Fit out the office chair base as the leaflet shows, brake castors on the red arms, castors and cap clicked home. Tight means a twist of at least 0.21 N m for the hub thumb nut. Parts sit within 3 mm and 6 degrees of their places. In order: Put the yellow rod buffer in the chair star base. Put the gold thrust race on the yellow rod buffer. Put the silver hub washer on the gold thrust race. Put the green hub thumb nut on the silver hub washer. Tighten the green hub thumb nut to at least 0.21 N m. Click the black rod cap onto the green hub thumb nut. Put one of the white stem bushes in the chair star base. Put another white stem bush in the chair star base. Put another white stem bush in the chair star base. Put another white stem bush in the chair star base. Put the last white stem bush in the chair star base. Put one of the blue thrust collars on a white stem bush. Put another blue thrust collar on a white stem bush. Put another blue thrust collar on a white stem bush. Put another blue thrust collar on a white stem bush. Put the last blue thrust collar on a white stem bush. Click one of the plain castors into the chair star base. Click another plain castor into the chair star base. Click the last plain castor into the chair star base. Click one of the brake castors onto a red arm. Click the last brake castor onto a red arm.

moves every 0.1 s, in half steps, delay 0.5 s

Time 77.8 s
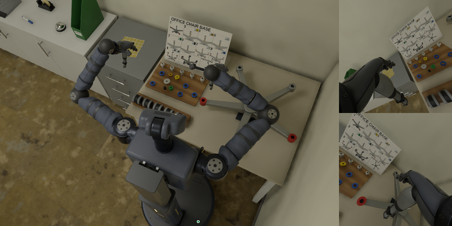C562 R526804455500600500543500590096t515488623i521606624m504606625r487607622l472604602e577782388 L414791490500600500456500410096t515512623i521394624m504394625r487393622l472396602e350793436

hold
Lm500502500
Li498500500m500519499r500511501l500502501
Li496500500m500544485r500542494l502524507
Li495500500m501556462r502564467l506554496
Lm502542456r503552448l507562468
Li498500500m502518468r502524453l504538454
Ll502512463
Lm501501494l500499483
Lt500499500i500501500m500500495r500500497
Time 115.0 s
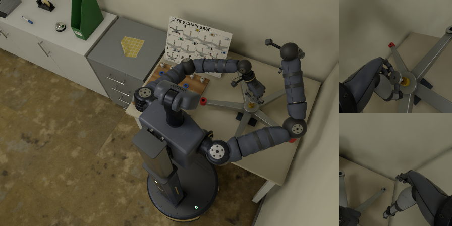C562 R610781456500600500565500576096t515488623i521606624m504606625r487607622l472604602e599774368 L578841441500600500430500571022t517478607i516427607m506455562r490457556l478458551e490813484

L500524502
L498538502
L498546502
L500538502
L500524502
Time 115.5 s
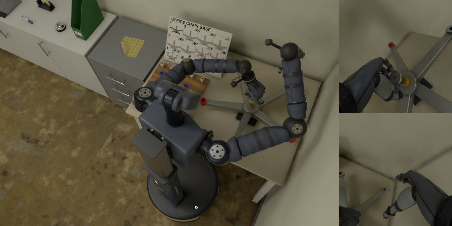C562 R610781456500600500565500576096t515488623i521606624m504606625r487607622l472604602e599774368 L578841441500600500430500571022t517478607i516427607m506455562r490457556l478458551e490814484

hold
hold
hold
Lt500494498i501507498
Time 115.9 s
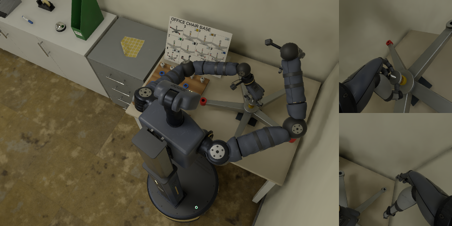C562 R610781456500600500565500576096t515488623i521606624m504606625r487607622l472604602e599774368 L577850441500600500430500571022t517477607i516426607m506455562r490457556l478458551e489818484

Lt499500500i500501500
Lt500502500i500499500
Lt499503500i500497500
Lt499504500i499496500
hold
L500500498m500500501
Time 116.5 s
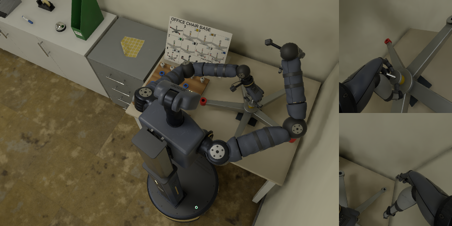C562 R610781456500600500565500576096t515488623i521606624m504606625r487607622l472604602e599774368 L578851441500600500430500571022t517478606i516426607m506455562r490457556l478458551e489819483

Lt500502500m500501505r500503503l500501501
Lm500501506r500502506l501502505
Lm500500506r500501505l500502504
L500494500m500500506r500500503l501501506
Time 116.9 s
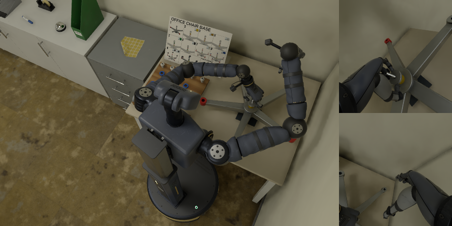C562 R610781456500600500565500576096t515488623i521606624m504606625r487607622l472604602e599774368 L578852442500600500430500571027t516481606i516423607m506455562r490457556l478458551e489819483

L500486500m500500505r500500502
L500470500m500501504r500500502l501501504
L500452498r500500502l500500502
L500438498r500500502
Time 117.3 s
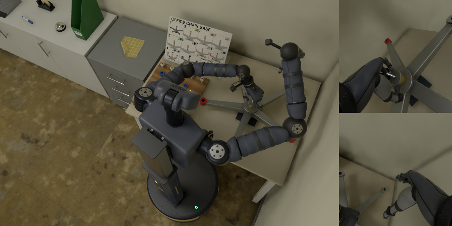C562 R610781456500600500565500576096t515488623i521606624m504606625r487607622l472604602e599774368 L578852441500600500430500571030t516483607i516422607m506456567r490460560l478460554e489819483

L500434500t500501500m500500501r500500502l500500501
L498444500r500500502
L498460500
L500478500
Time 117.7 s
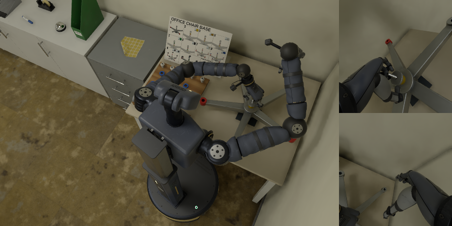C562 R610781456500600500565500576096t515488623i521606624m504606625r487607622l472604602e599774368 L578847441500600500430500571029t516483607i516422607m506456573r490460563l479461559e490816484

Le500490502
hold
hold
L498500500
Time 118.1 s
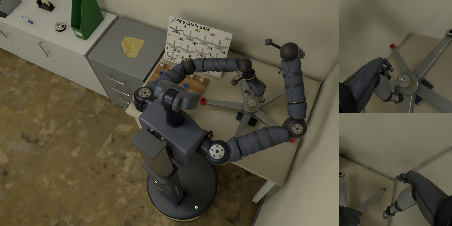C562 R610781456500600500565500576096t515488623i521606624m504606625r487607622l472604602e599774368 L577835441500600500430500571030t516484607i516422607m506457574r490460565l478461560e491810484

Lt500500501i500500502
Lt501504508i501494510m499499511
Lt503513515i502483516m498487533
Lt498522515i505477514m499457548
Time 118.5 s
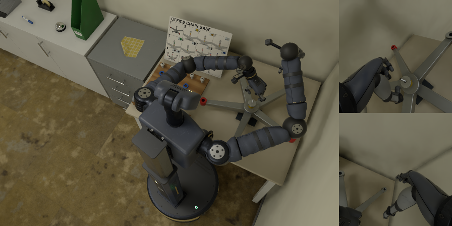C562 R610781456500600500565500576096t515488623i521606624m504606625r487607622l472604602e599774368 L578833441500600500430500571030t516484607i516422607m506457574r490460566l478461560e492809484

Lt499523508i505483507m501442538
Lt499514502i506494502m502452518
Lt500507499i504497499m502473502
hold
Lm500496499
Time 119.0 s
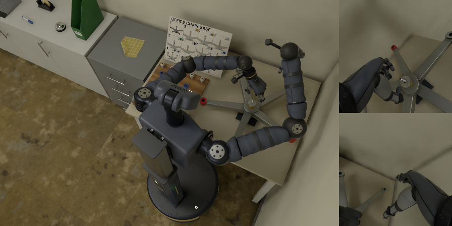C562 R610781456500600500565500576096t515488623i521606624m504606625r487607622l472604602e599774368 L577833441500600500430500571057t518496622i518404624m505444608r490460566l478461560e491809484

hold
hold
hold
hold
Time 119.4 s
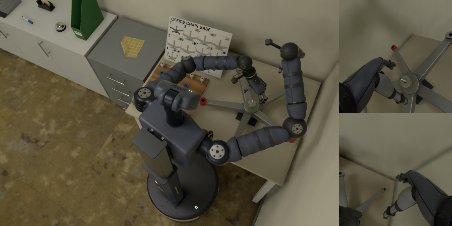C562 R610781456500600500565500576096t515488623i521606624m504606625r487607622l472604602e599774368 L577833441500600500430500571096t516511623i523396625m506396626r490460566l478461560e491809484

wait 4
L492492503t499496501i500503501m500502500
L481484507500502500500t499485501i500514501m500510500
L456478518t500483501i500516501m500512500
L432478528500504500500t500486500i500513500m500512500
L410486541500504500500t500487500i500512500m500512500
L395494547500506500500t500485500i500513500m500512500
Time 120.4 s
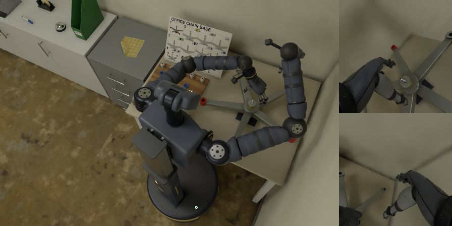C562 R610781456500600500565500576096t515488623i521606624m504606625r487607622l472604602e599774368 L577833442500600500430500571096t515511623i524395624m506394625r490460566l478461560e491809485

L387500549t500486500i500513500m500512500e401514550
L387504549498506502500t500495500i500511500m500512500e398514543
L387508549498506502500t500498500i500505500m500512500e393514536
L387512549500506502500t500499500i500503500m500505500
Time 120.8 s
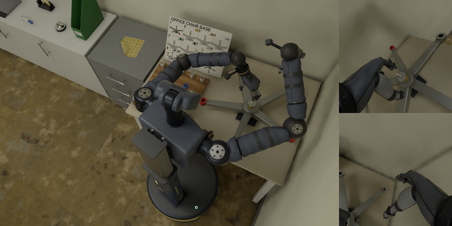C562 R610781456500600500565500576096t515488623i521606624m504606625r487607622l472604602e599774368 L564829447500600500432500573067t515493624i524413625m506409625r490460566l478461560e481810492

L387514549500506502500t500498500m500504500
L389518548500506502500t500499500i500501500m500501500
L389522548500506502500t500493499i500505499m500505499r500500499l500500499
L389524548498506502500t500497500i500501500m500501500r500500501
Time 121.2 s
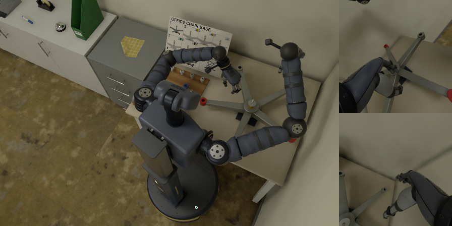C562 R610781456500600500565500576096t515488623i521606624m504606625r487607622l472604602e599774368 L540829458500600500434501575041t515481624i524427625m506424625r490460566l478461560e459813502

L389526548498506500500t501490498i499505499m500505499r500500499l501500498
L391528548500506500500t500502501i500498501m500499501r500500501l501500500
L391532548e378476467
L392538546500504502500l500500501e383468460
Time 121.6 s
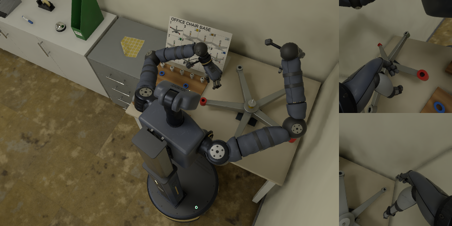C562 R610781456500600500565500576096t515488623i521606624m504606625r487607622l472604602e599774368 L517833468500600500437500578036t515479624i524429625m506428625r490460566l478461560e434816505

L394542545500506502500t500502500e392464454
L398548545500506502500e406458452
L404558542498506500500
L411566538498506500500
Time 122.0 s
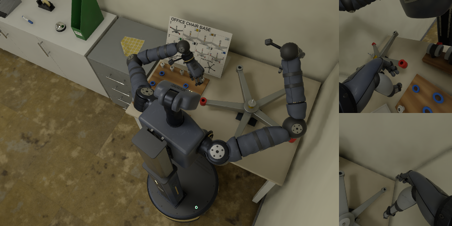C562 R610781456500600500565500576096t515488623i521606624m504606625r487607622l472604602e599774368 L493839479501600500440500580031t515476624i524430626m506429625r490460566l479461559e407815500

L430570531500504502500
L451568521502504502500
L474554511
L489536504500502500500
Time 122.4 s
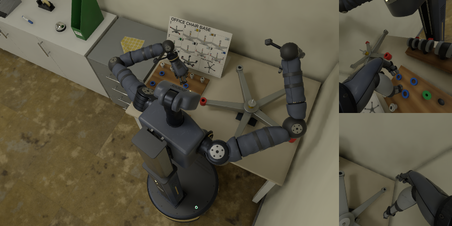C562 R610781456500600500565500576096t515488623i521606624m504606625r487607622l472604602e599774368 L472849488500600500444500583034t515478624i524429626m506429626r490460566l479461559e386806489

L496518501
hold
hold
hold
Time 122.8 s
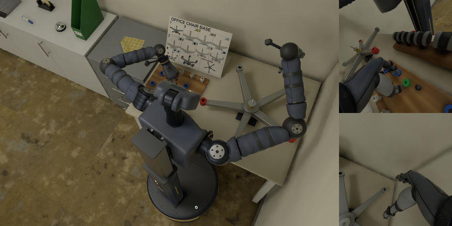C562 R610781456500600500565500576096t515488623i521606624m504606625r487607622l472604602e599774368 L460863493500600500446500584034t515478624i524429626m506429626r490460566l479461559e380802485

hold
L502510500
L502522500
L502538500
L500546500
L500540500
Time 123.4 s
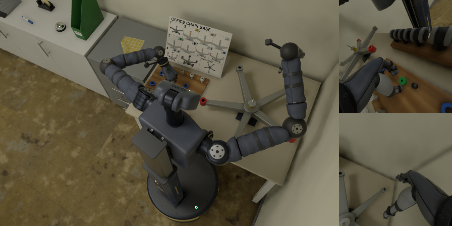C562 R610781456500600500565500576096t515488623i521606624m504606625r487607622l472604602e599774368 L460865493500600500446500584034t515478624i524429626m506429626r490460566l479461559e380802485

L500528500
L500514500
L500504500
hold
